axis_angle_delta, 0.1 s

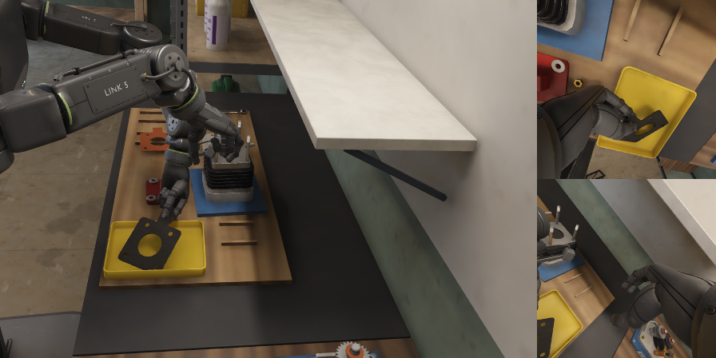R 490 -283 283, 0 0 -100, 98 20 0, 47, tips 13 10 104, 20 68 106, 6 69 105, -8 34 55, -18 33 50. L 414 -179 77, -46 -79 -41, -20 -35 91, 1, tips 12 -31 104, 20 -44 106, 5 -45 105, -9 -36 47, -18 -35 43. Base. Camera 370 -1063 751, 24 81 -54, 97 -22 10

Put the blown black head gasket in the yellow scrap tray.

right position: 0.0 0.0 0.0; gripper: 4.7; thumb: 0.0 -0.1 0.0; index: 0.0 0.1 0.0; ring: 0.0 0.0 0.0; little: 0.0 0.0 -0.1
left position: 0.0 0.0 0.0; gripper: 1.5; thumb: 0.0 0.8 0.0; index: 0.0 -1.0 0.0; middle: 0.0 -0.9 0.0; ring: 0.0 0.1 0.1; little: 0.0 0.1 0.2
base: 0.0 0.0 0.0
